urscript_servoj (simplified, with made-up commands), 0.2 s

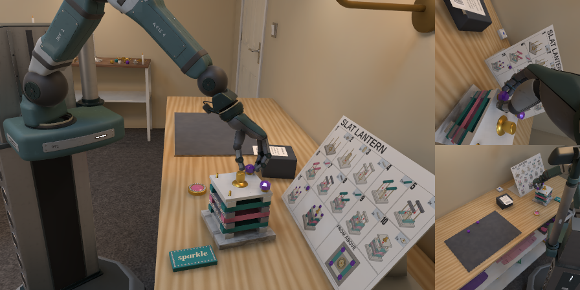R joints -33 29 103 10 -33, 561 321 152, 24 -24 -94, 51 86 -8, 23, tips 15 28 125, 21 67 126, 4 66 126. Torso joints 615. Base. Camera 1082 -292 545, -67 63 -39, 67 74 5
servoj([-0.5799, 0.5128, 1.8052, 0.1823, -0.5839])
rq_move(193)
set_thumb([0.015, 0.028, 0.125])
set_index([0.021, 0.067, 0.126])
set_middle([0.004, 0.066, 0.126])
set_torso([0.615])
set_base([0.000, 0.000, 0.0000])

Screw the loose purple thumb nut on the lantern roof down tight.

servoj([-0.5789, 0.5127, 1.8061, 0.1827, -0.5841])
rq_move(238)
set_thumb([0.015, 0.032, 0.124])
set_index([0.021, 0.066, 0.125])
set_middle([0.004, 0.064, 0.125])
set_base([0.000, 0.000, 0.0001])
